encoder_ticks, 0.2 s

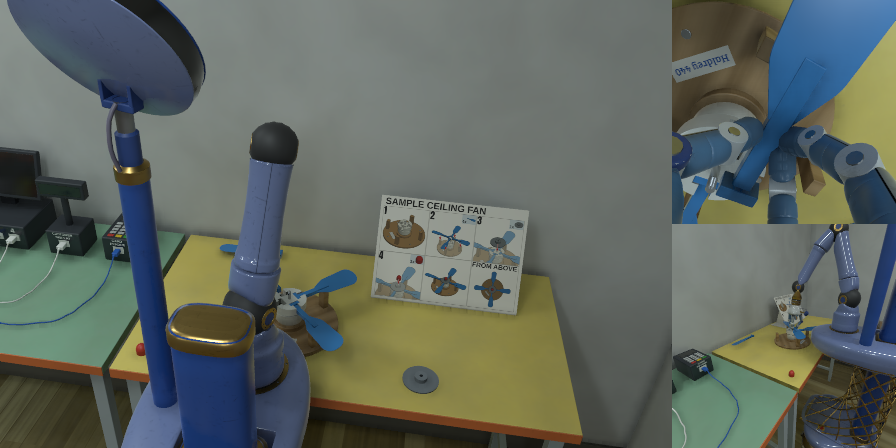R joints 26 14 39 141 -18 23 -17, 359 63 137, 8 5 -100, 70 70 9, 7, tips 0 -23 146, 5 2 147, -5 2 147. Torso joints 595. Base. Camera -931 -302 1210, 83 11 -54, 16 -99 4
2344,2212,2489,3655,1845,2314,1850,7,0,-23,146,5,2,147,-5,2,147,595,0,0,2048

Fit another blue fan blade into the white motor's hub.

2341,2266,2460,3634,1822,2346,1844,13,0,-11,141,-14,-8,134,14,-8,134,595,0,0,2048
